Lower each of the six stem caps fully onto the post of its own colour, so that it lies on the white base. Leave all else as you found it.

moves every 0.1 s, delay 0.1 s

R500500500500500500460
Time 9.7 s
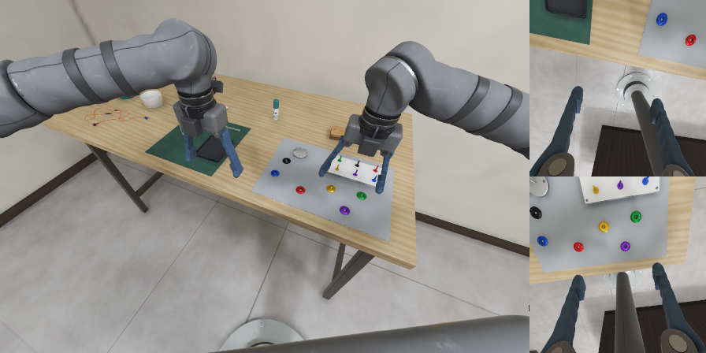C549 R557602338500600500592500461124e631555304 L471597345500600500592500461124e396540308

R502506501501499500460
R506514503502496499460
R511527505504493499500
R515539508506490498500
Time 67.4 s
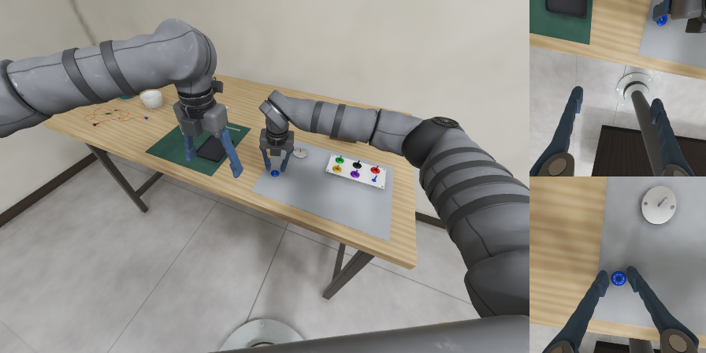C549 R512638382502598518599500488031e585567331 L470597345500600500592500461124e396540308

R500511500
R500509499
R500508498
R500508498
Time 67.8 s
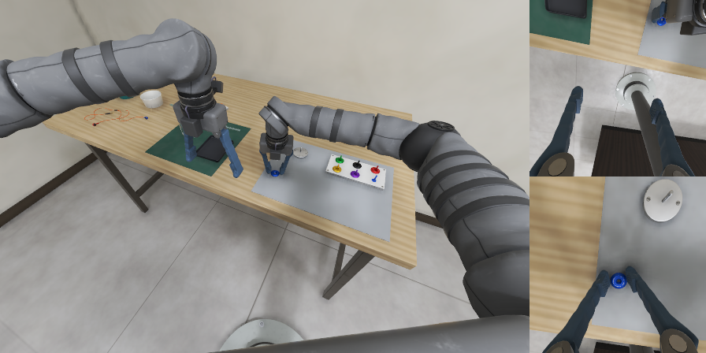C549 R512640382502598518599500488030e584568331 L471597345500600500592500461124e396540308

hold
R500508498500500500493
hold
hold
R500508498499500500504
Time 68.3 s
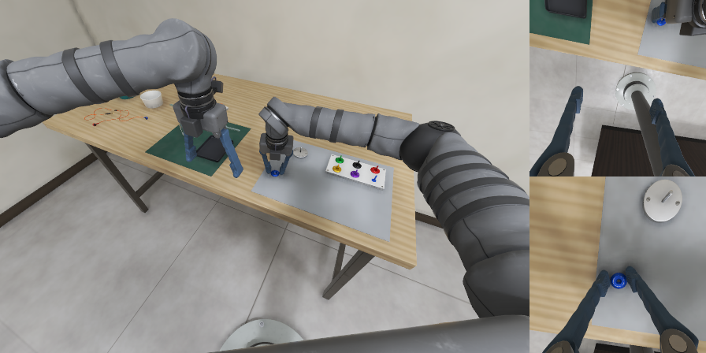C549 R512640382502598519599500488030e584568331 L471597345500600500592500461124e396540308

hold
hold
R500508498500504500500
R501508498500512500500
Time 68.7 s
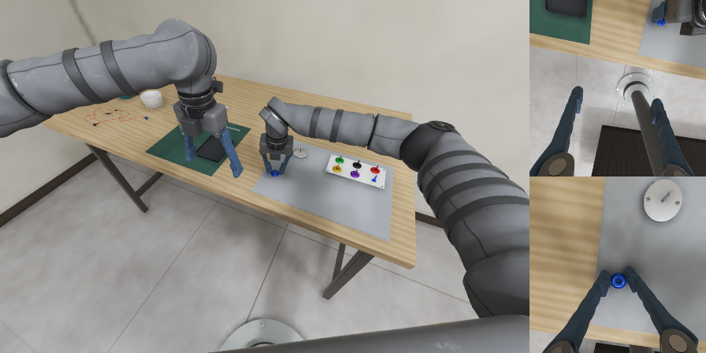C549 R512640382502598518599500488028e584568331 L470597345500600500592500461124e396540308

R502508498500519500500e494509500
R502508498499524500500e492510500
R502506498499521500500
R501502498
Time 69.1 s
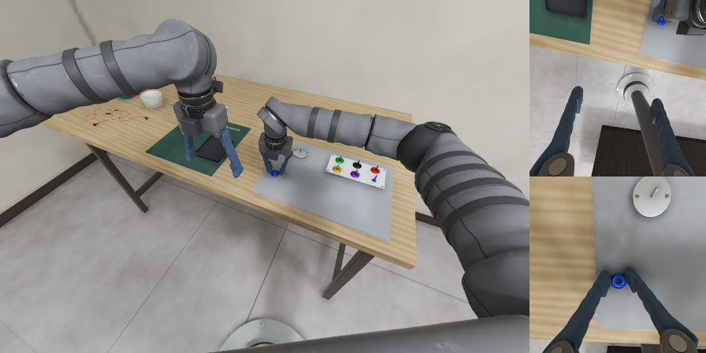C549 R513640382506598518595500469027e582570331 L471597345500600500592500461124e396540308

R500498499
R500495500
R500493500
hold
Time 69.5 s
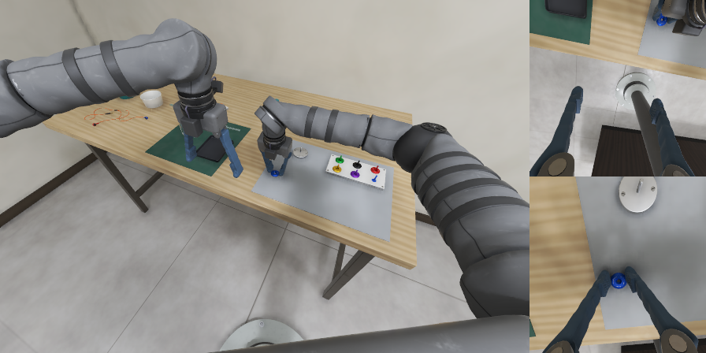C549 R513639382507598517592500461027e582569331 L471597345500600500592500461124e396540308

hold
hold
hold
R502490500
R506479500
